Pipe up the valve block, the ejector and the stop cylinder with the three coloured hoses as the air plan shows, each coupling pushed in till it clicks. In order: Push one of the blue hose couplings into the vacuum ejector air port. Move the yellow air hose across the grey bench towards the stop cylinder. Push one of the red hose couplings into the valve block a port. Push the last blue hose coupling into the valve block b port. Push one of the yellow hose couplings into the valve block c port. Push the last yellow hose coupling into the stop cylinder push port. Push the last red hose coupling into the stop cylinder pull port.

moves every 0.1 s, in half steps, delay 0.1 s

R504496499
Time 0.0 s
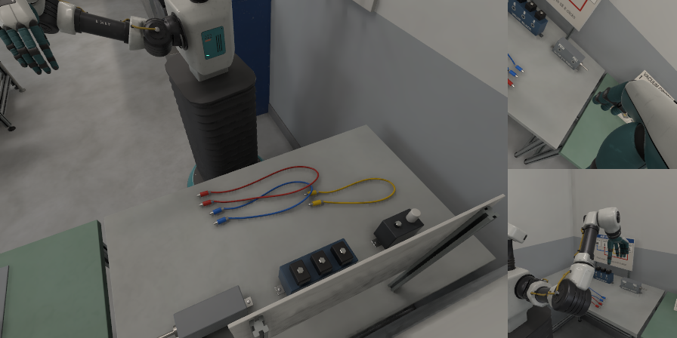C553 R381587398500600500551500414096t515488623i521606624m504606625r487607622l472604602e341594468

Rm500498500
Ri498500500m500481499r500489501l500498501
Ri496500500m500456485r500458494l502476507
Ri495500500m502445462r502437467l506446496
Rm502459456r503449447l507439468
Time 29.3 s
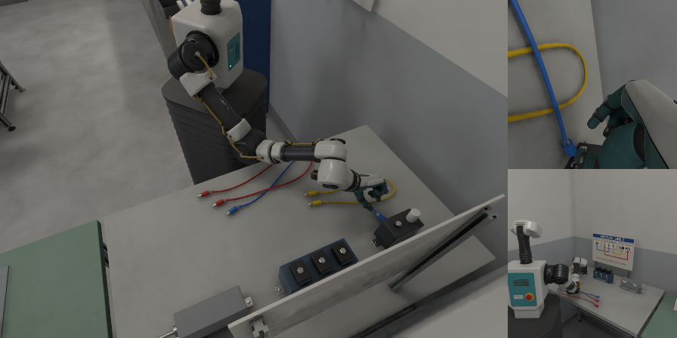C553 R593698360548577458570494571016t515525624i515568625m506544574r490541566l478539559e495681409

R527534479500500500500
R513530490
R503524498
R501516502
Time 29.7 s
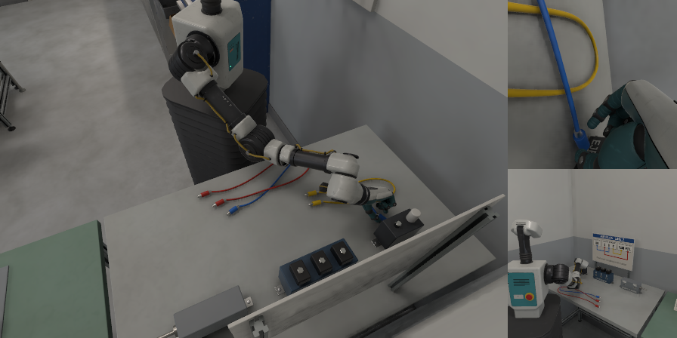C553 R599706355548578459570494571016t515525624i515568625m506544574r490541566l478539559e500674407

R500508503
R500506503
hold
Rt503505500i500496500
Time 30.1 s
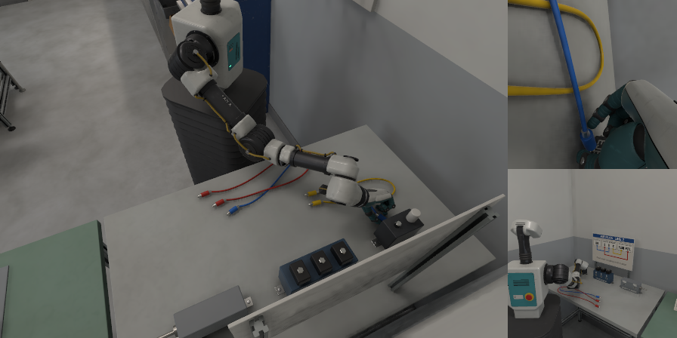C553 R599708355548577458570495571015t513526624i515568625m506544574r490541566l478539559e500674407

hold
Rt503505500
Rt503504500i500496500
Rt503504500i500496500
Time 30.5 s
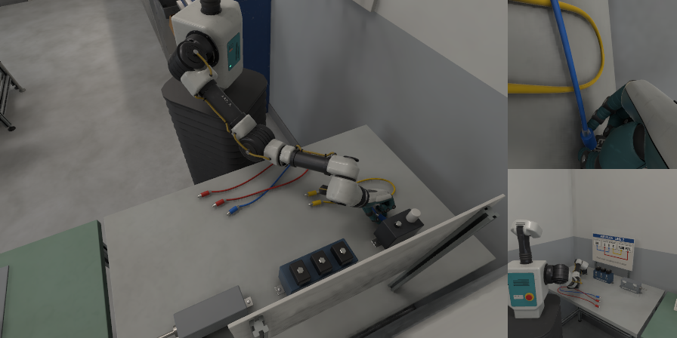C553 R599708355548577458570495571011t512528624i515564625m506543574r490541566l478539559e500674407

Rt503504500i500496500
Rt503504500i501495500
Rt503505500
R498502504i501495500
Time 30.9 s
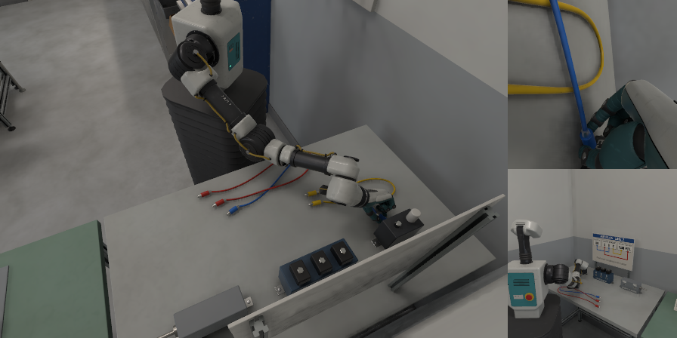C553 R599708355548577458570494571006t513531624i515561626m506543574r490541566l478539559e500674407

R497498502t502500500i500497500
R497490502t503506498i501492497m500500499r500500499
R497476502t503512496i502486495m500500497r500500497l501500497
R498462504t502516495i502486494
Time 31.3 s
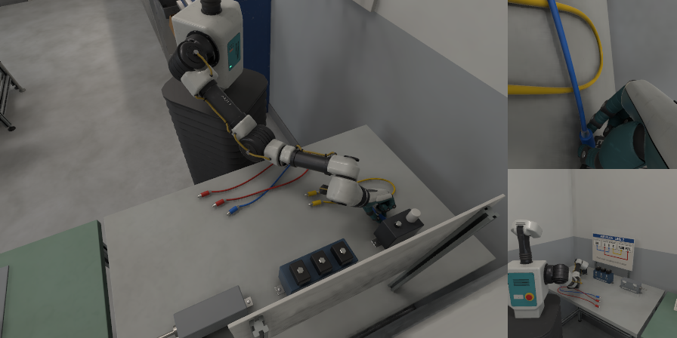C553 R599707355548577459570494571005t514532624i516559626m506543574r490541566l478539559e500674407

R498456504t501510497i501492497m500500497r500500497
R500460503t501508498i501494498m500500497r500500497l501501498
R500472503m500500497l501501498
Rt501507498m500500497r500500497l500500498
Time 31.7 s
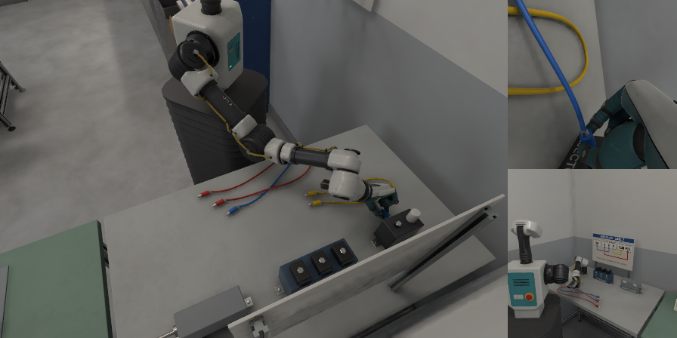C553 R599700355548577459570494571004t514532624i516559625m507544570r490540561l479540556e501673406

Rm500500497r500500497l500500498
hold
Rm500500497r500501498l500501498
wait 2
R501488512497506500500m500501499r499501499l500501499
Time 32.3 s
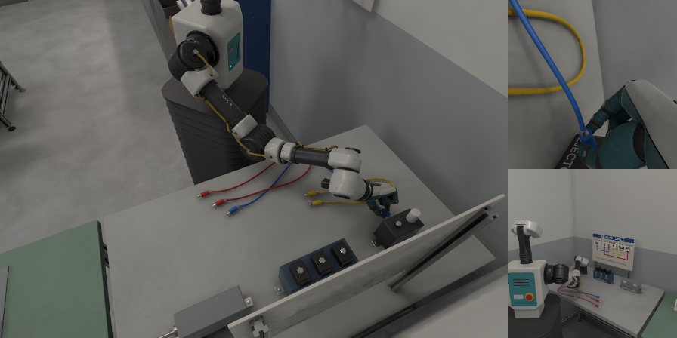C553 R599699355548577459570494571004t514532624i516559625m507544565r490541558l479541552e501673406

R506480524492514499500
R507476535489520499500
R505476539486526498500t500508498i501492498r500501499
R500482530485530497500i501493498
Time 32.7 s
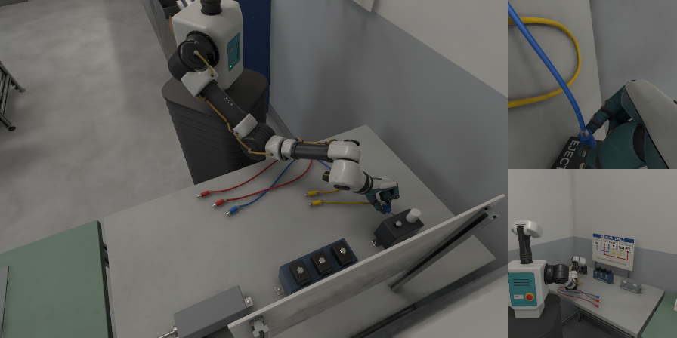C553 R600696358545575452575497566005t514532624i516559625m507545564r490542557l478542551e501677412

R498494520486530495500
R491508507486528495500t502510498i502490497m500500499
R484514499489524496500t502508498i501492497
R483514498492518496500
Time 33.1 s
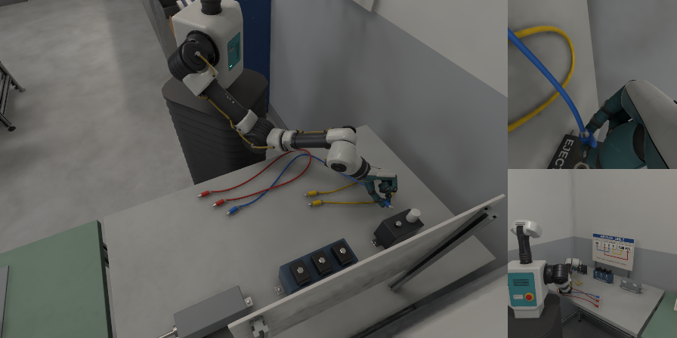C553 R599695362536569437587500549004t513533624i516559625m507545564r490543556l478542551e502682423

R484510499492512496500t502507498i501493498
R491506502
hold
R500496503500502500500
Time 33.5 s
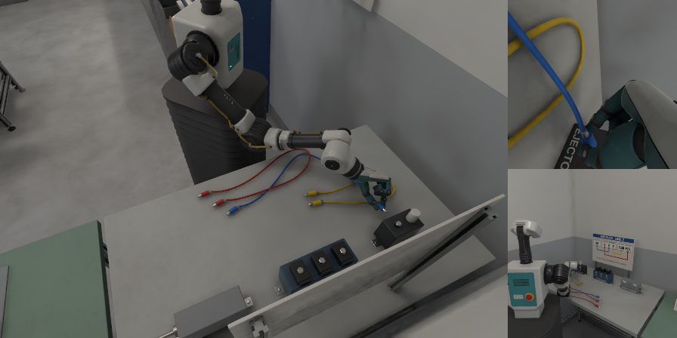C553 R596698361531565431591500541004t513533624i516559626m507545563r490543556l478542551e499686427

hold
hold
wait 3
R504498492500504500500
R508498484500508500500
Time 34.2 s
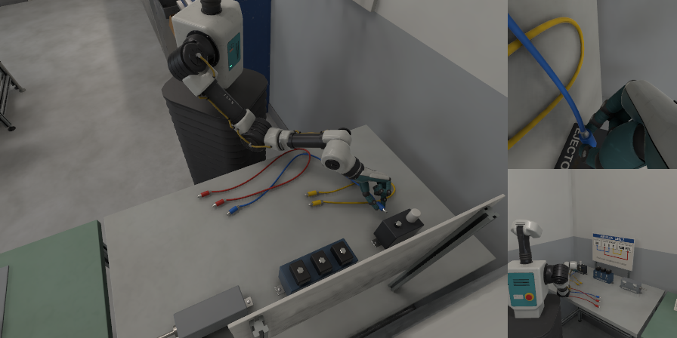C553 R596698361530565430592500540004t513532624i516559626m507545563r490543556l478542551e499686428

R508498481500508500500
R506496488499506498500
R502496496
hold
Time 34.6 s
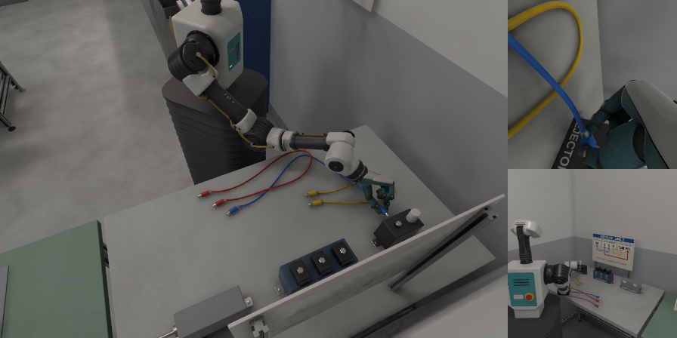C553 R598698357527565429593500536004t513532624i516559626m507545563r490543556l478542551e501684426

hold
hold
hold
R502496496
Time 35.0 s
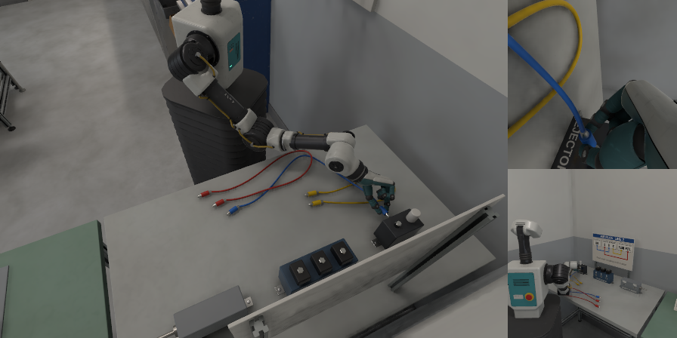C553 R598698357527565429594500535004t513532624i516559626m507545563r490543556l478542551e501684426

R504496492
R504496489
R504496492501500502500
R504494495505500504500
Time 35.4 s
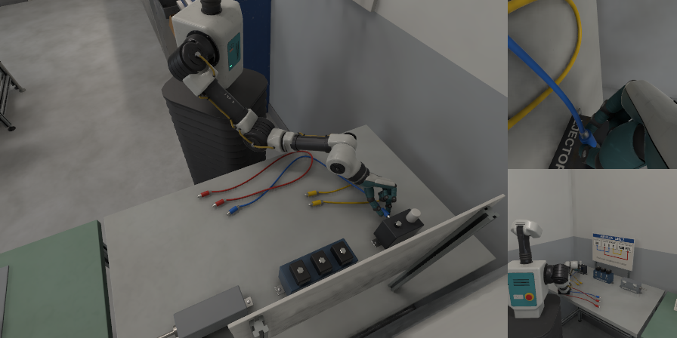C553 R599698355527565429594500535004t513532624i516559626m507545563r490543556l478542551e502683425

R502490496512500506500
R502488496516502508500
R504488495518502507500t502509498
R503490498511500504500t501508498
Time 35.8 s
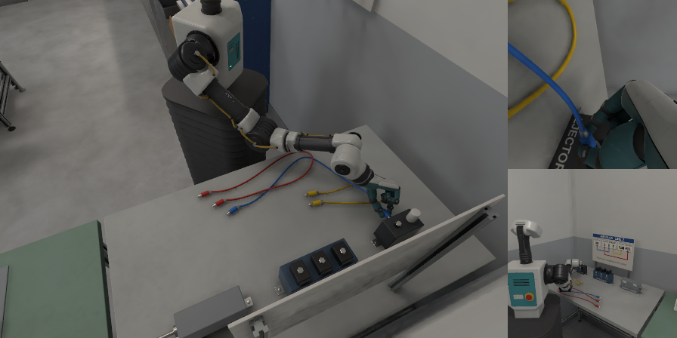C553 R599698354523572435594501535005t514532624i516558626m507545563r490543556l478542551e504679421

Rt501510497i501492497
Rt501511497i501490497
R498496501500500500500t501513496i502489496
Rt501515495i502487495
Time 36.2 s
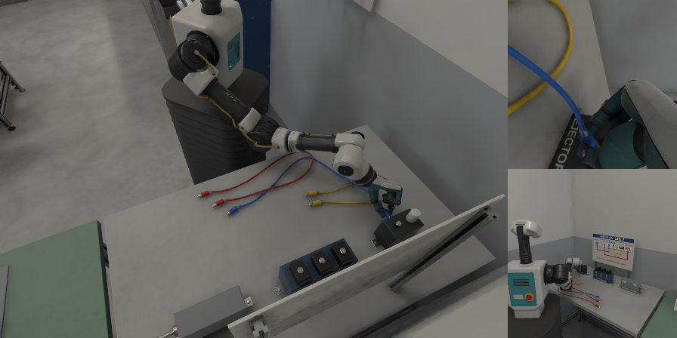C553 R599697353523574437594501535004t514532624i516558625m507545563r490543556l478542551e505677419

Rt501516495i502485494
Rt501511497i501491497r500501499
Rt501514496i502488496
R499496498t502518494i503483494
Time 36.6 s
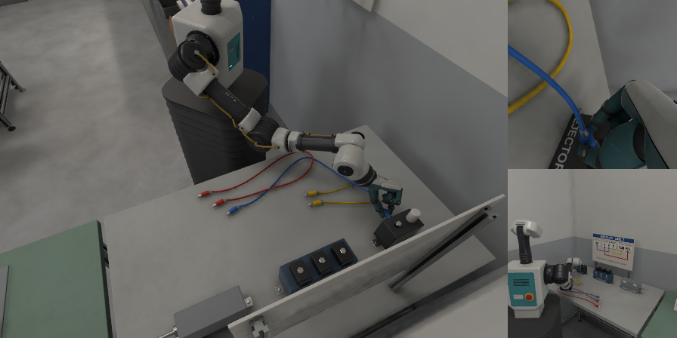C553 R599697353523575437594501535004t514533624i516558625m507545563r490543556l478542551e505677419

R499496496t501516494i502485494
R498494494t501518494i502483493
R499494493t502521492i503480491
R501494489t502524491i503478490
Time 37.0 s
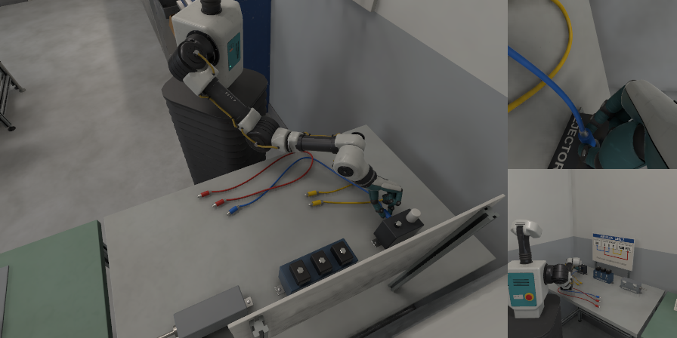C553 R599697353523575438594501535003t514533624i517558625m507545563r490543556l478542551e505677419

R504496489t503526490i503476489
R505496491i498477489
R504496489t505525490
R503492485
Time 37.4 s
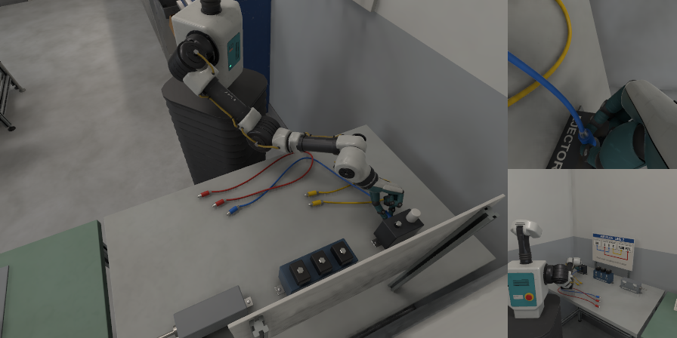C553 R600697352523575438594501535002t512534624i517557625m507545563r490543556l478542551e506675418

R502494486
hold
R501496494
R498494501
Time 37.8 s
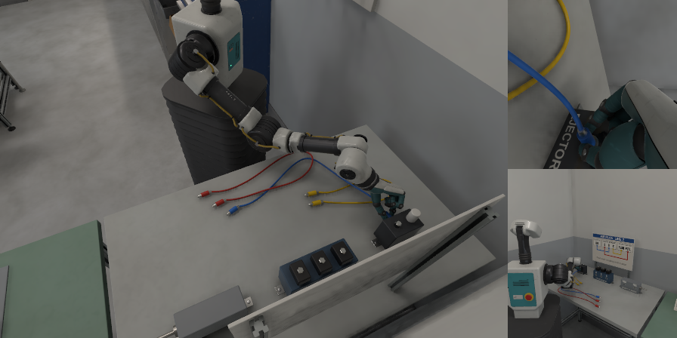C553 R600697350523575438594501535002t514534624i518557625m507545563r490543556l478542551e506674417

R498494507
R497494510
R496496511
R497494510t506519493i501483493m500500499
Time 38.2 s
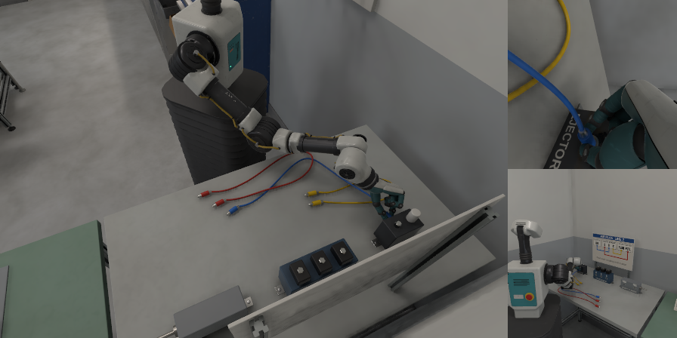C553 R600697351523575437594501535003t512534624i518557625m507545563r490543556l478542551e506675417

Rt507521492i501481492
Rt508523491i502479490
R498494507t508526490i504476489
Rt506520493i503482493
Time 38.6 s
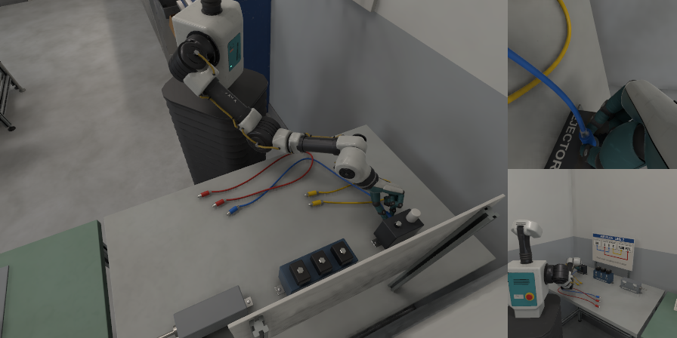C553 R600697351523574437594501535003t512534624i518558625m507545562r490543556l478542551e506676418

R498496507t501507498i498492497
R499498506t499499500i498501500
R500496503t500497500i498503500
R499492506t501495500i499505500
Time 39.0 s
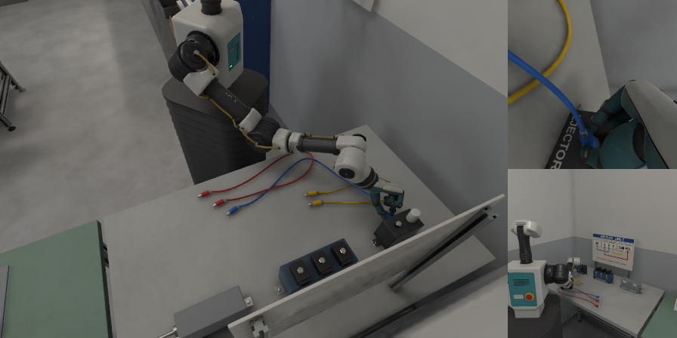C553 R600697351523574437594501535005t511532624i516559626m507545562r490543556l478542551e506676418

R495476514t503492500i499510500m500498503r500498504l500499501
R491456527t503494500i499508500m500499507r500499503l500498505
R480436543500510500500t503497500i500505500m500499505r500498507l500499504
R468428553501524502500i500501500m500500505r500500504l500499503
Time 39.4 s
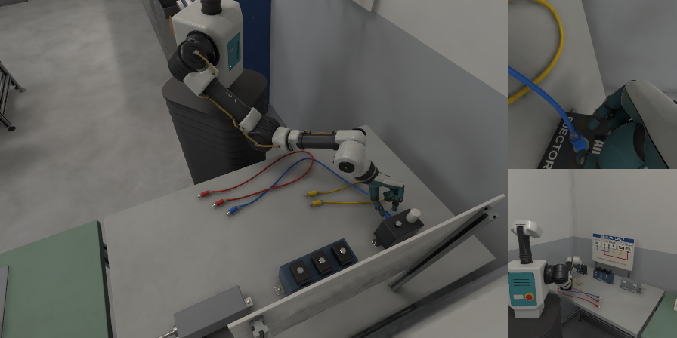C553 R599692354523574437594501535016t514525624i515568626m507543567r490542559l478540554e506676419

R458442547501542502500r500500504l501498503
R456464534502556499500r500500502l501499503
R457488523502562499500m499500502r500500502
R457500516500564500500m499500502
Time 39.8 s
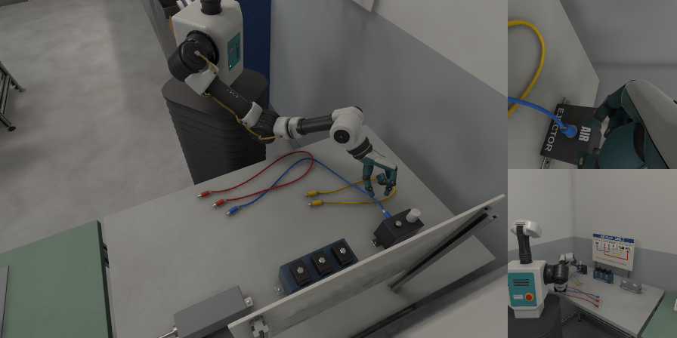C553 R590682362503575434600500505016t515525624i515569626m507543570r490541564l479539558e508679430

R457508510500564500500m500500502r500499501l500500502
R457512510500564500500m500500502r500499501
R457516510499564498500m500500502r500499501l500500501
R459518512499562498500
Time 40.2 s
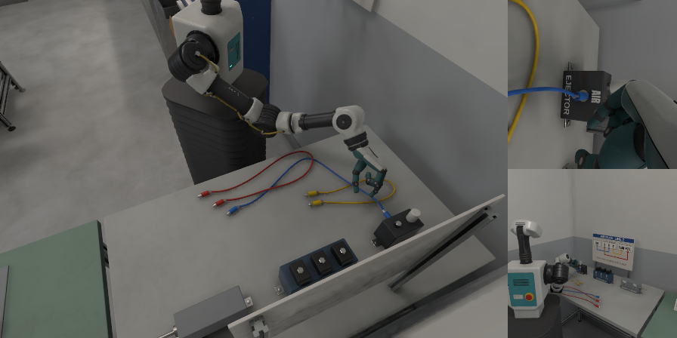C553 R580684364475576440592499461016t515525624i515569626m506543572r490540565l479539560e509679438

R460522513499562498500m500501502
R458522515497562500500
R458522517497564500500
R458522520496562498500
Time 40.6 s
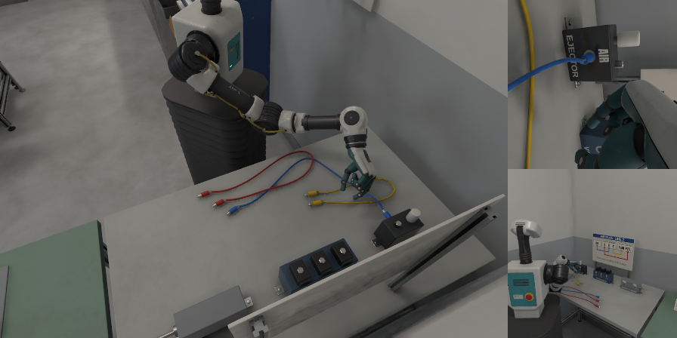C553 R571690367453576455567498426017t515525624i515569626m506543574r490540566l479539560e510678439

R462520522498556497500
R464518523499548498500
R473510518497538500500
R483506513497526500500
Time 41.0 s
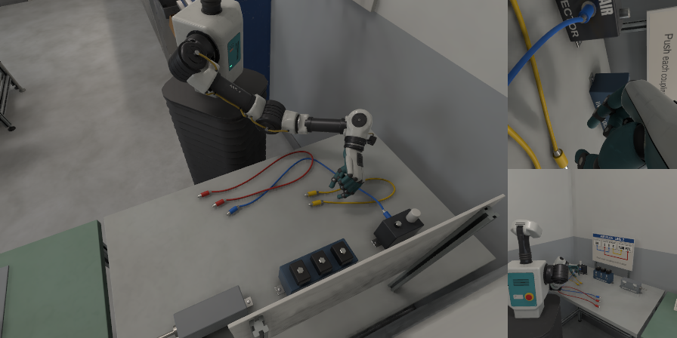C553 R563694372441576474535495407017t515525624i515569626m506544574r490540566l479539560e512676438

R492502509500514500500
hold
hold
R498498501
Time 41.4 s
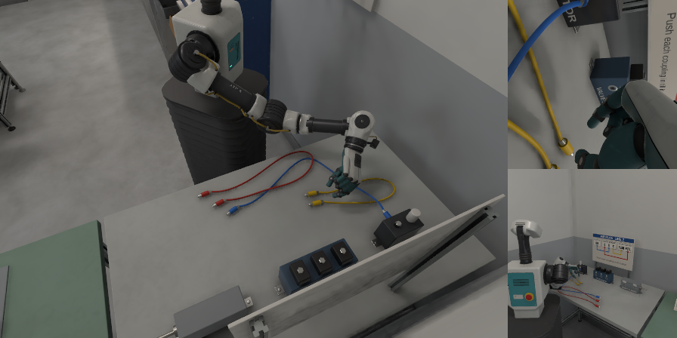C553 R562695373439576479527495404017t515525624i515569626m506544574r490540566l479539560e513674438

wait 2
R482512496
R464526490499500498500
R453536486
R456534486
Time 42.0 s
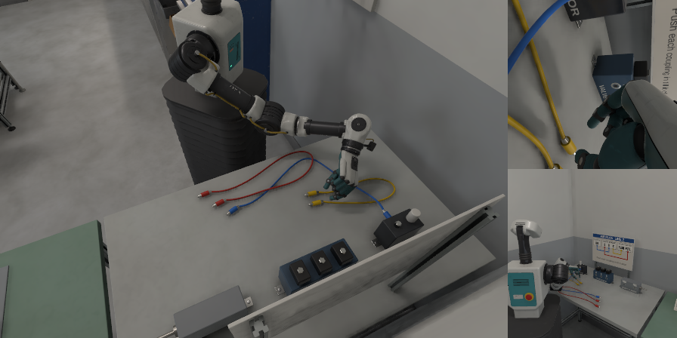C553 R558698372439576479527495404017t515525624i515569626m506544574r490540566l479539560e510678438

R468534492
R482532496
R493526501
R497518502
